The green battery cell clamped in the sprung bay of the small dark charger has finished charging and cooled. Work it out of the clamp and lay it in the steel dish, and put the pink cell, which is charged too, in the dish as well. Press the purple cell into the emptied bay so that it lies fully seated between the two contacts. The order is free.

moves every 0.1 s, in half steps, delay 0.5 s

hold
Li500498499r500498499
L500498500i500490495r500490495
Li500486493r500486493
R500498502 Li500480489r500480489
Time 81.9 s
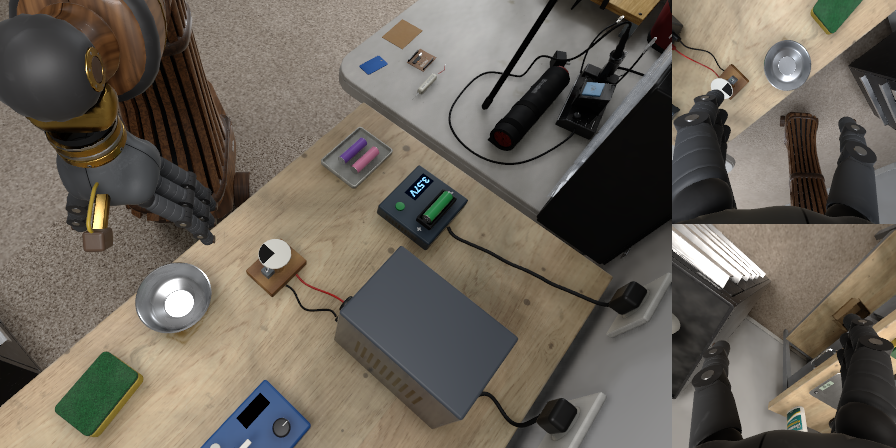C561 R331622309500600500600500506126t500425645i523574647m500574647r477574647e326593390 L449622316500600500400500494126t500576645i523426647m500426647r477426647e444593397

Li500485491r500485491
Li500487491r500487491
Li500491493r500491493
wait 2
R500504500 L500506502
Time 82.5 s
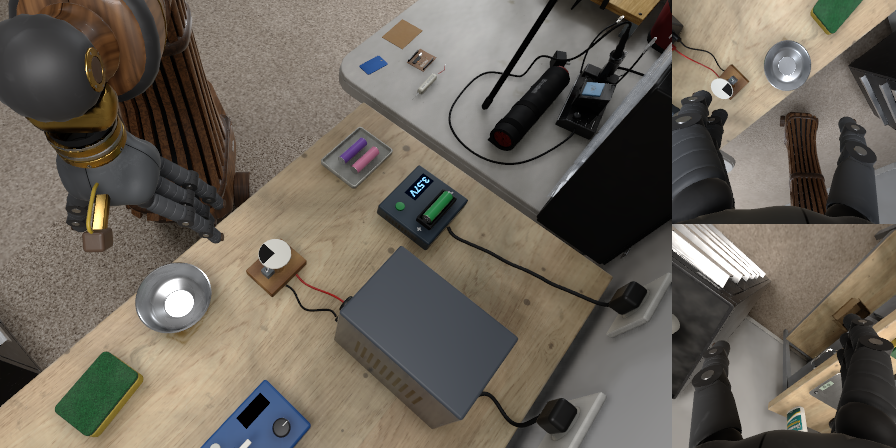C561 R331622309500600500600500506126t500425645i523574647m500574647r477574647e326593390 L449622316500600500400500494126t500576645i523409638m500426647r477409638e444593397

R500518500e500518500 L500518502e500520500
R500534502e500536500 L500534500e500536500
R500546500e500546502 L500546500e500544500
R500548498e500544502 L500550498e500544502
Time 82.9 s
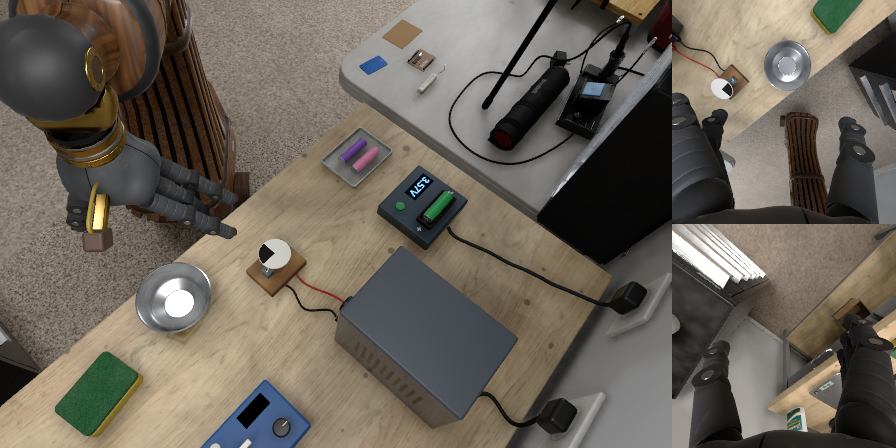C561 R331622309500600500600500506126t500425645i523574647m500574647r477574647e326593390 L449622316500600500400500494126t500576645i523398630m500426647r477398630e444593397

R500546500e500544502 L500548500e500544502
R500534502e500540500 L500534502e500540500
R500518502e500528498 L500518504e500530498
hold
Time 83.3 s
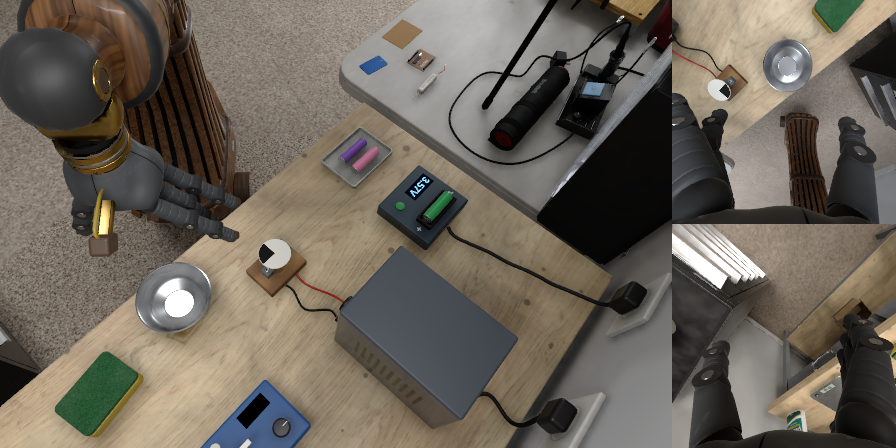C561 R331627310500600500600500506126t500425645i523574647m500574647r477574647e326597390 L449627317500600500400500494126t500576645i523398630m500426647r477398630e444597397

R500496502 L500496502
R502500500 L502498500
hold
Lt500499500m500501500
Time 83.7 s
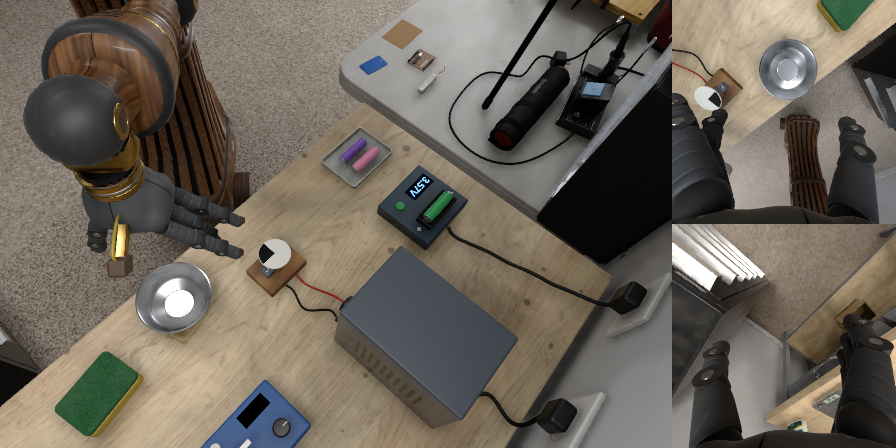C561 R331637309500600500600500506126t500425645i523574647m500574647r477574647e326608390 L449638316500600500400500494126t500576645i523398630m500426647r477398630e444608397

L512498504496504498500t500491500m500509500
R500498502 L530492511488508496500t500488500m500512500
L551486520480512493500t500489500m500511500
L565484527474516491500t500491499m500511499
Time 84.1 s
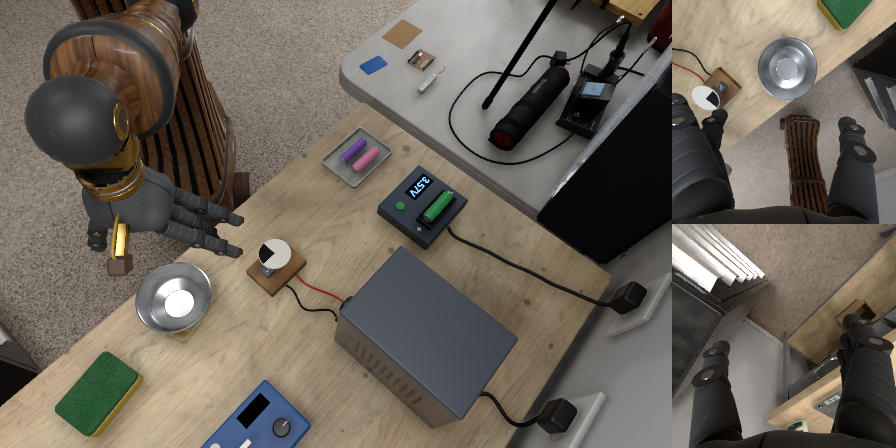C561 R331637309500600500600500506126t500425645i523574647m500574647r477574647e326608390 L449637316500600500400500494126t500576645i523398630m500426647r477398630e444608397

L573484527472518489500t500493500m500511500
L577484527472518489500t500494500m500511500
L577484527470518489500t500494500m500512500
L579486529470520489500t500493500m500512496
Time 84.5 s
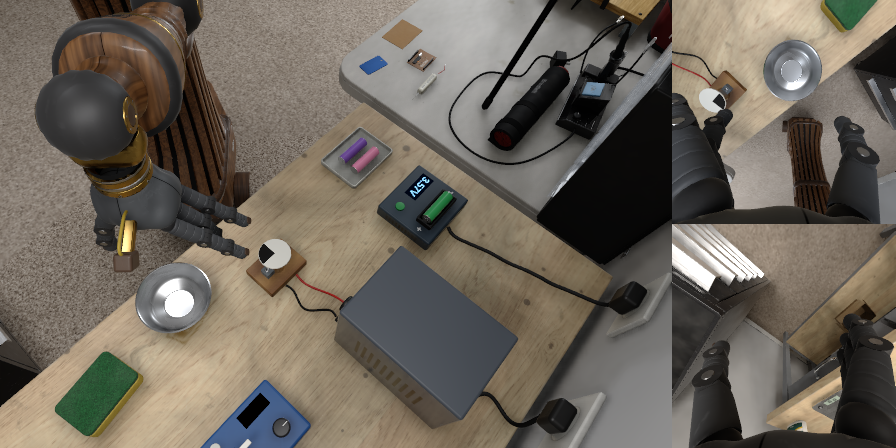C561 R331637309500600500600500506126t500425645i523574647m500574647r477574647e326608390 L454636317502600494400502498113t500566646i523398630m500436647r477398630e448614401

L579488529472520489500t500492499m500512491
L579490529470518489500t500492500m500513485
L579494529470518489500t500491499m500511488
L579496527470520489500t500491495m500510492
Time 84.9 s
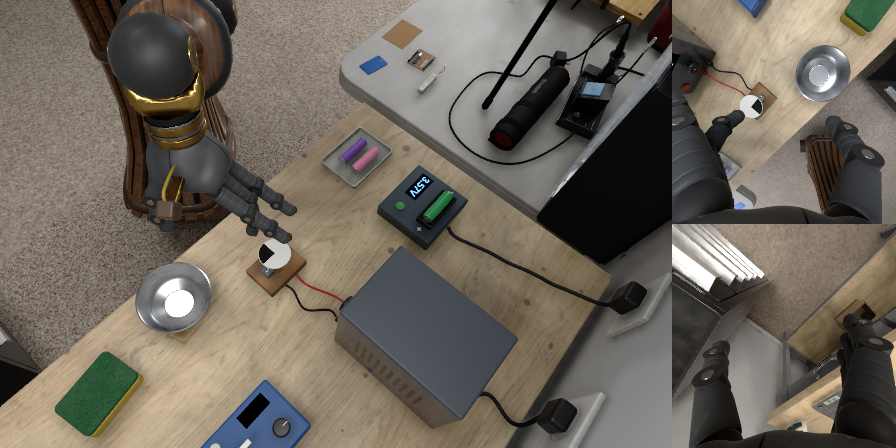C561 R331637309500600500600500506126t500425645i523574647m500574647r477574647e326608390 L470633323508596472401511510092t500558646i523398630m500449647r477398630e461624413

R500498502 L581498529478520495500t500490492m500510498
L585500529492520504500t500491489m500511499
L587504525504522508500t500488487m500505500
L589508523510522510500t500490491m500505500
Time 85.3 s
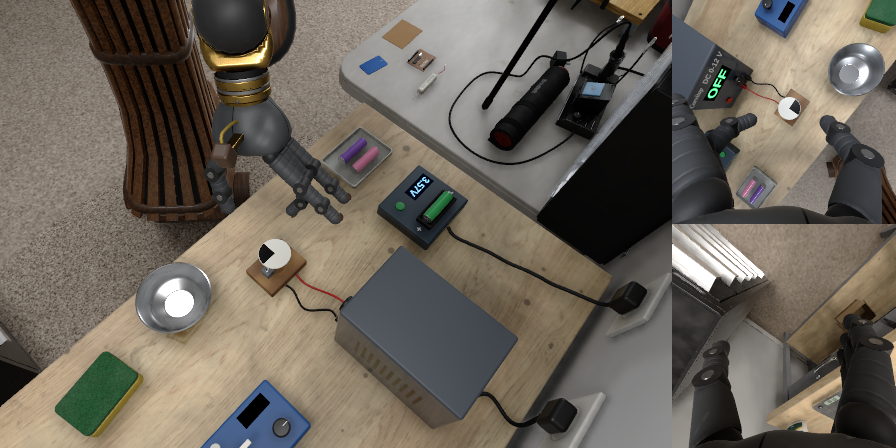C561 R331637309500600500600500506126t500425645i523574647m500574647r477574647e326608390 L485630328510587453404522520070t500551645i523398630m500464638r477398630e477628426

L591512524512522512500t500491495m500503500
L591516526511520514500t500493498m500503500
L591520528512520512500t500494500
R502498502 L593522530514520513500t500493500
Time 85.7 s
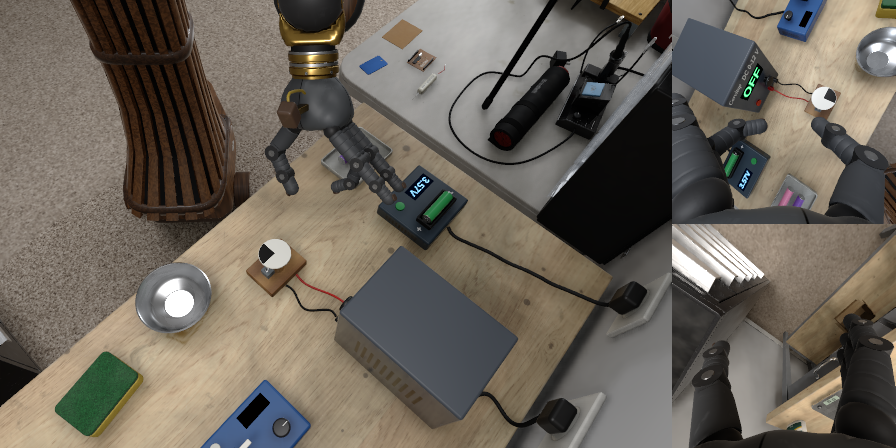C561 R331637310500600500600500506126t500425645i523574647m500574647r477574647e326608390 L506630335503579439410528532042t500538636i523398630m500478631r477398630e507616449

L583522525514520513500
L565522517512520510500t500496500
L553524514512520508500t500501500m500501500
L547532514508514506500t500499499i500501501m500505498r500501501
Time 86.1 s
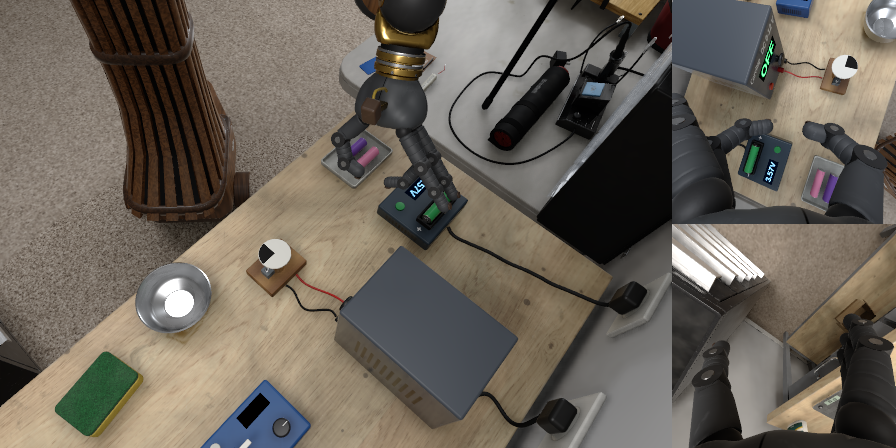C561 R331637309500600500600500506126t500425645i523574647m500574647r477574647e326608390 L525633340486584447414516549028t500527629i523398630m500482631r477398630e515605451

L543540516504506502500t500500499i500500499m500501500r500500499
L530542511t500496499i500501501m500504498r500501501
L514536507t500498501i500499499m500498501r500499499
L504524502t500498501i500497497r500497497
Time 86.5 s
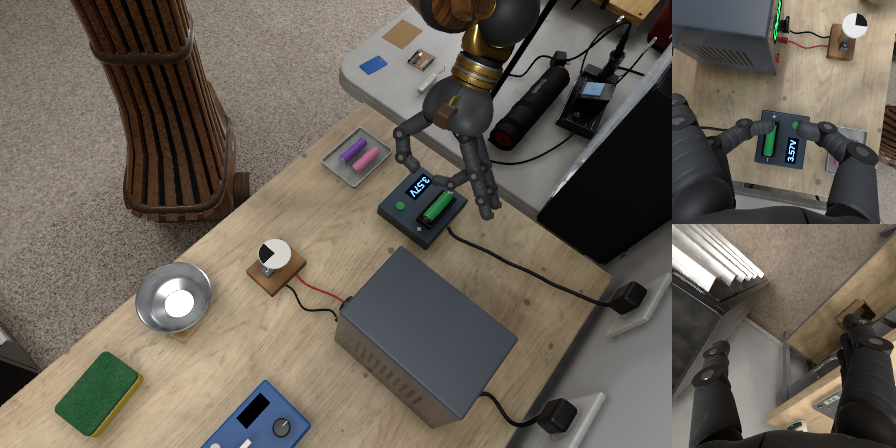C561 R331637309500600500600500506126t500425645i523574647m500574647r477574647e326608390 L542638345471586458422504562022t500522629i523398630m500482631r477398630e513600439

Lm500497501
hold
Li500497497r500497497
hold
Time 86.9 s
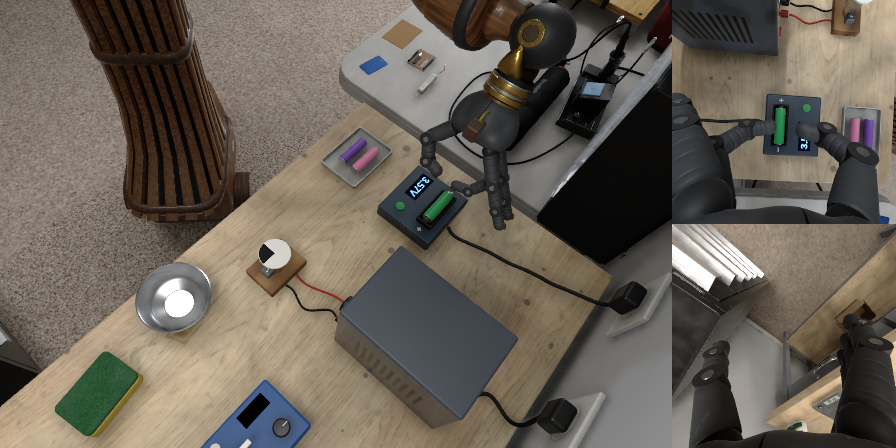C561 R331637309500600500600500506126t500425645i523574647m500574647r477574647e326608390 L550647348466586462425500566018t500521628i523400632m500485629r477400632e512598433

L500500500
L500502500
L500516500
L502532502
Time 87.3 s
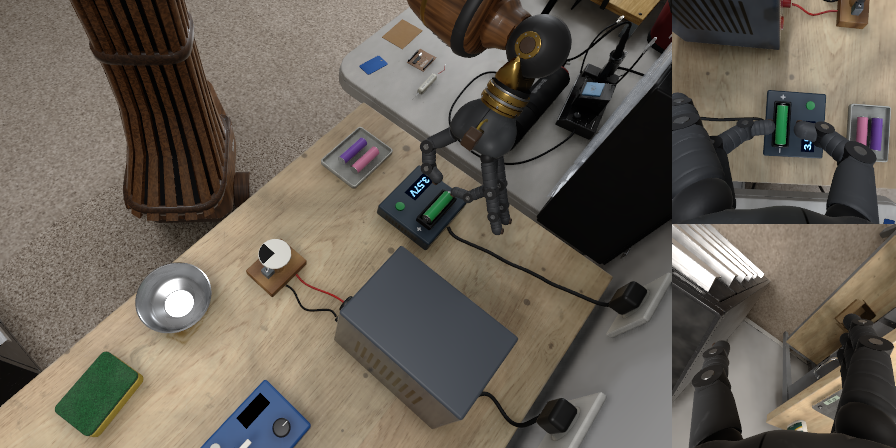C561 R331637309500600500600500506126t500425645i523574647m500574647r477574647e326608390 L550649347467586462425500566020t500520629i523400631m500482631r477400631e511598433

L502544502
L504550500
L502546500
L500538500
L502528500
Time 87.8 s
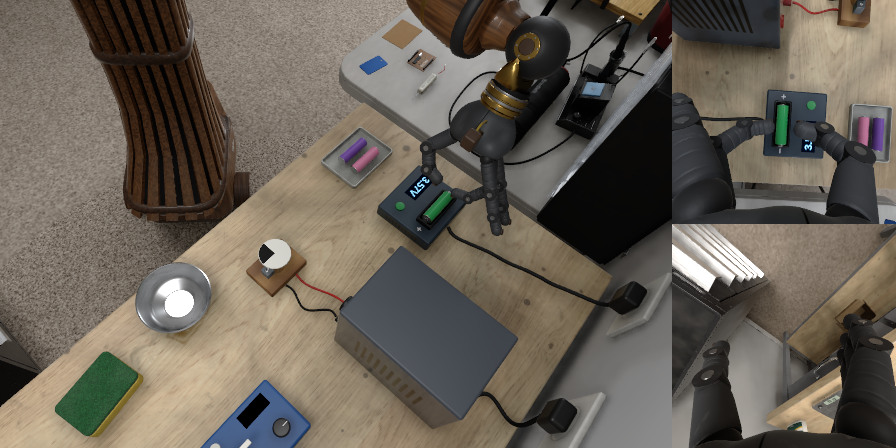C561 R331637309500600500600500506126t500425645i523574647m500574647r477574647e326608390 L550650348467587462425500566020t500520629i523400631m500482631r477400631e511599433

L500520500
L500510500
hold
hold
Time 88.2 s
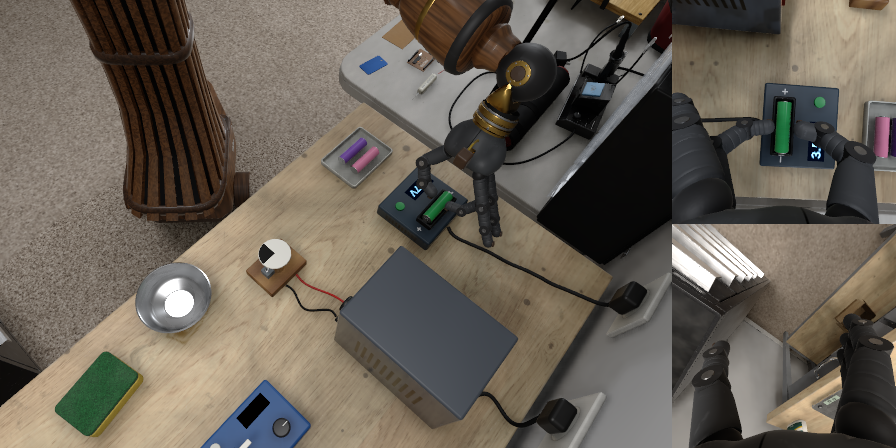C561 R331637309500600500600500506126t500425645i523574647m500574647r477574647e326608390 L550662348467586462425500566020t500520629i523400631m500482631r477400631e508598428

Lt500498501i500498498m500503501r500498498
R502500500 L500506500t500496501m500504501
R502500498 L502506502m500504501
Lt500497501m500505500
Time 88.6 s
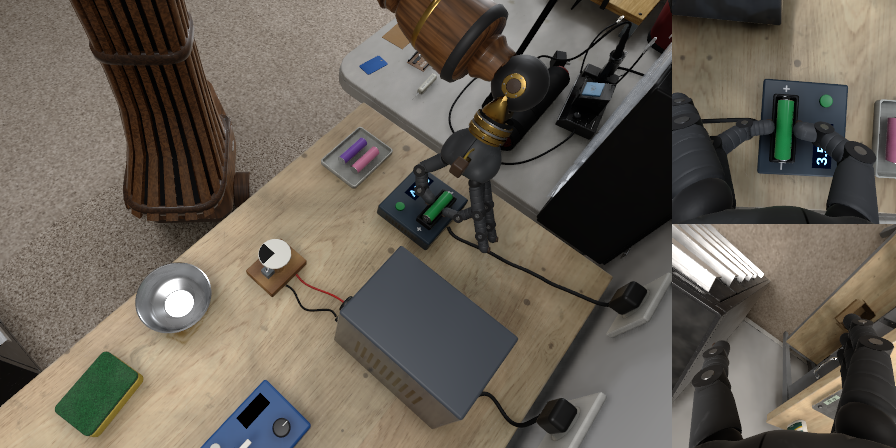C561 R331637309500600500600500506126t500425645i523574647m500574647r477574647e326608390 L550665347467586462425501566019t500519628i523400631m500482630r477400631e507597426

Lt500502501m500505500
Lt500499499m500504498
Lt500495497i500501500m500509494r500501500
R502500500 Lt500491495i500504503m500513491r500504503
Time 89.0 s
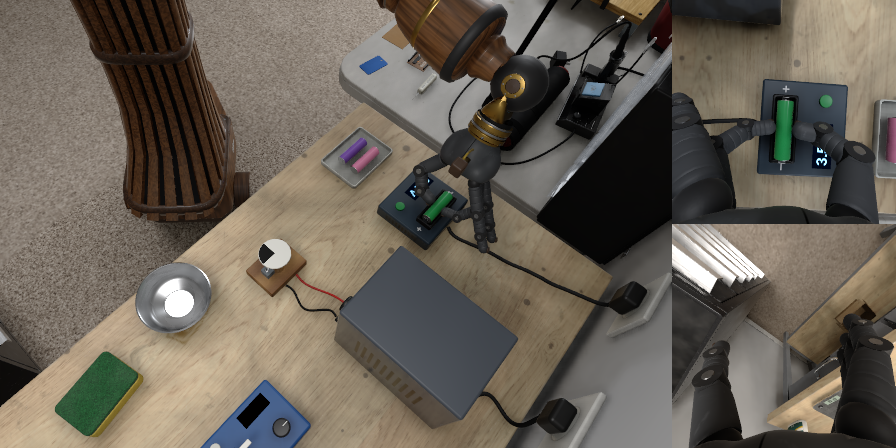C561 R330637310500600500600500506126t500425645i523574647m500574647r477574647e326608390 L550665347467586462425501566014t500517628i523400632m500485630r477400632e507597426

R500500500 L500506502i500506504r500506505
Lt500491496i500504503m500515492r500504503
Li500502502r500503502
hold
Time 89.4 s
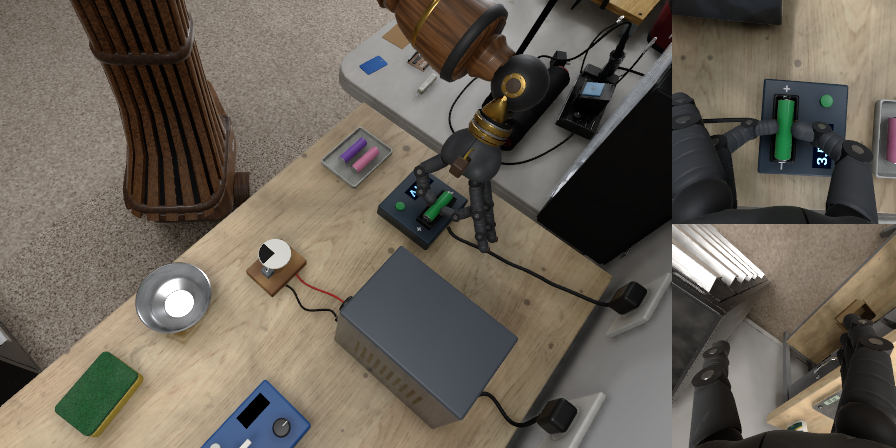C561 R331637309500600500600500506126t500425645i523574647m500574647r477574647e326608390 L550664347467586462425501566012t500517628i523401632m500487631r477401632e508597426

Li500500499r500503502
L502506502i500501500r500504502
L502506502496500496500i500503502
L502504502490500490500i500507504r500503502
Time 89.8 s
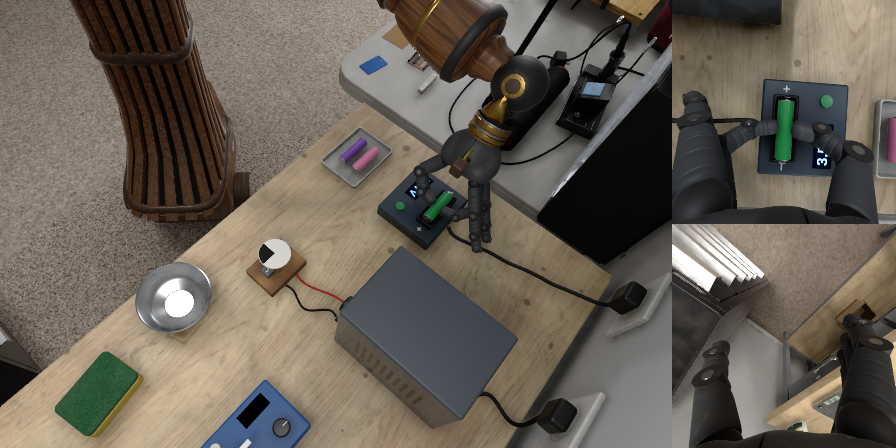C561 R331637309500600500600500506126t500425645i523574647m500574647r477574647e326608390 L550665347467586462425501566012t500516628i523411640m500487630r477408638e508597426

L502504502487500483500i500506503r500504502
L500502504483500479500
L500502506479500475500i500503501r500502501
R502498500 L500502506477500475500i500504502m500515491r500503501
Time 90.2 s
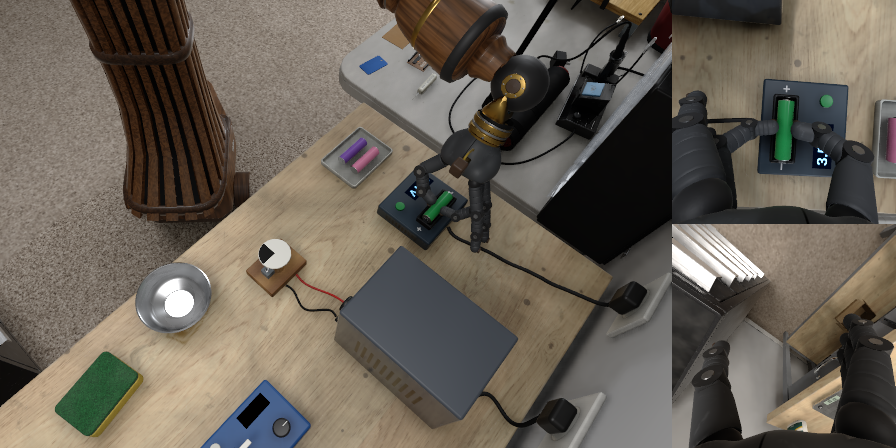C561 R330637309500600500600500506126t500425645i523574647m500574647r477574647e326608390 L550665347468586462425501566012t500516628i523412640m500487630r477413641e508599428

R500498500 L498502504477502475500
L498502502477502475500
L498502502477500475500i500502501r500503501
L498504502479500477500
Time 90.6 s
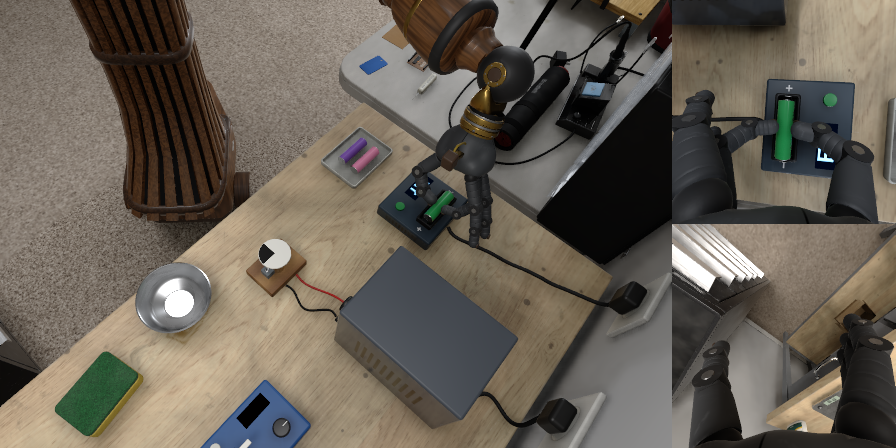C561 R331637309500600500600500506126t500425645i523574647m500574647r477574647e326608390 L551664348480585452426519565012t500516628i523418643m500487631r477417643e511608446

L498500502485500485500
L500494500492502494500
R504502498 L502486500
R502500500 L500476502t500492496m500513492
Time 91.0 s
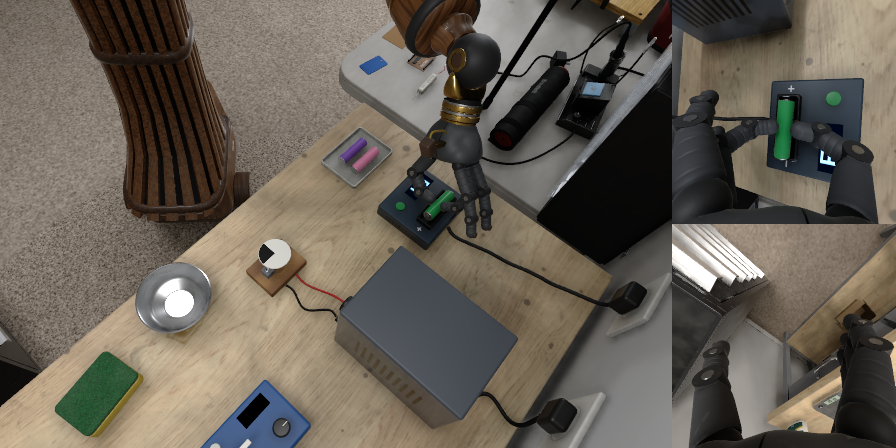C561 R330637310500600500600500506126t500425645i523574647m500574647r477574647e326608390 L551663348493580440431540561012t500516628i523421645m500487631r477420644e514610458

L498468502t500495497i500501500m500508495r500501501
L498468502t500496498m500506496
L498478502
L500490500i500499500
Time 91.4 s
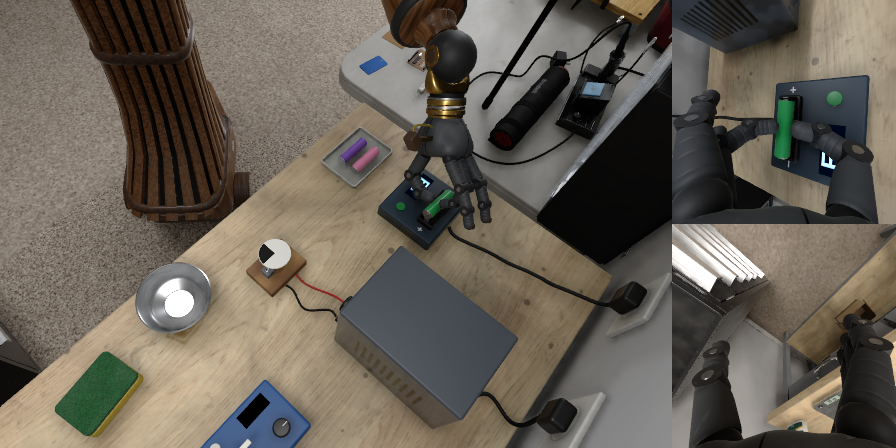C561 R331637309500600500600500506126t500425645i523574647m500574647r477574647e326608390 L550662348502573432437554556012t500516629i523422645m500487631r477422645e517608466

hold
hold
R500498502 L498498502
L488496506
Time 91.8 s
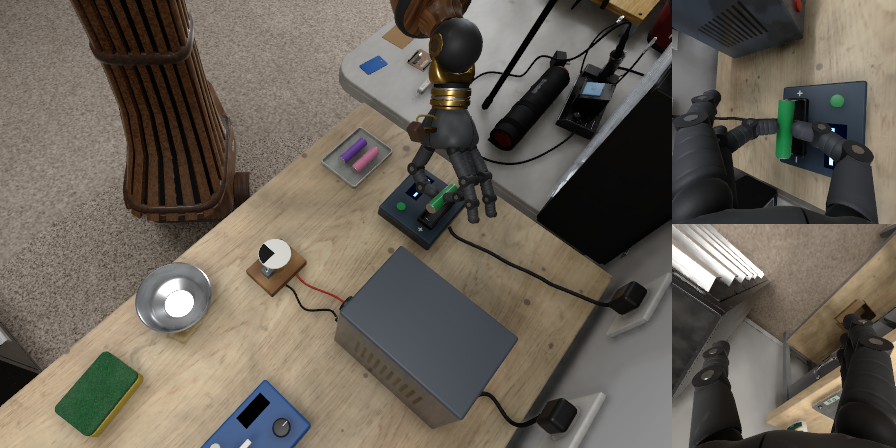C561 R331637310500600500600500506126t500425645i523574647m500574647r477574647e326608390 L550656348502573431437554556012t500517629i523423646m500487631r477422645e519604468

R500498502 L474494507502498500500
R500500500 L458494508504498502500
R500502498 L443492512506500502500
L431490513506500502500
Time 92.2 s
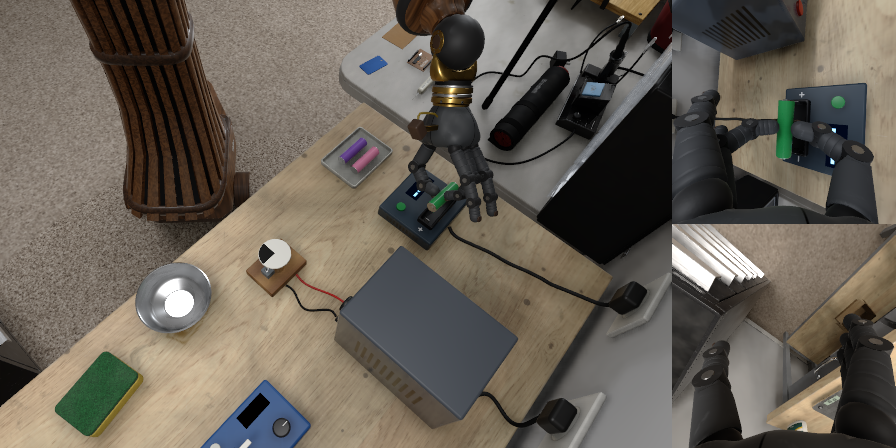C561 R331638309500600500600500506126t500425645i523574647m500574647r477574647e326608390 L550656347502573431437554556012t500517629i523422645m500487631r477423646e519604467

L421488513506500502500
L414488511508500504500
L410488502508500504500
L412490493508500504500
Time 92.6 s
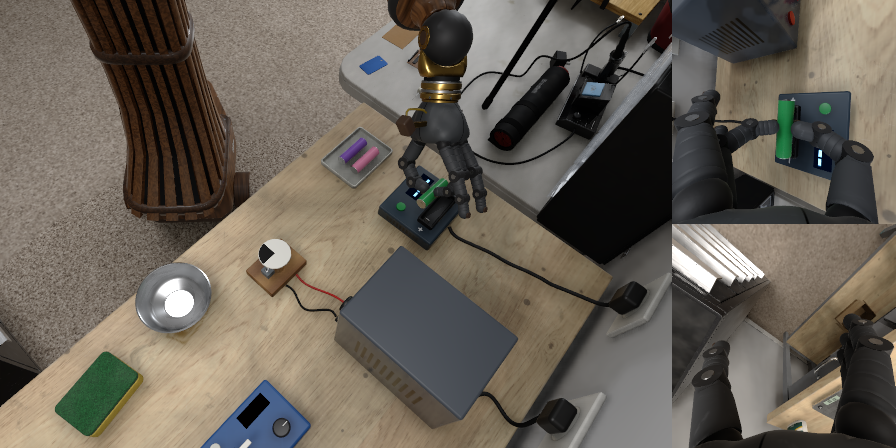C561 R331637309500600500600500506126t500425645i523574647m500574647r477574647e326608390 L543654349502574433436553556012t500517629i523422645m500487631r477423646e521601471

L415492485510500504500
L417492475512498506500
L419494463516498507500
L424494455518498507500
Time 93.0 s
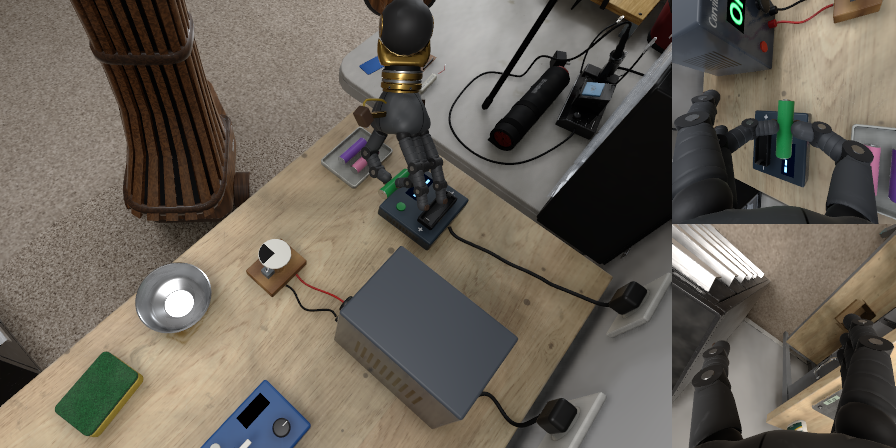C561 R331637309500600500600500506126t500425645i523574647m500574647r477574647e326608390 L526652351501577437435548558012t500517629i523422645m500487630r477423646e521601473

L428496447516498509500t500495497
L430498443516498507500t500494496m500508496
L432498441516498507500t500495497m500506497
L432496439514498507500m500507496
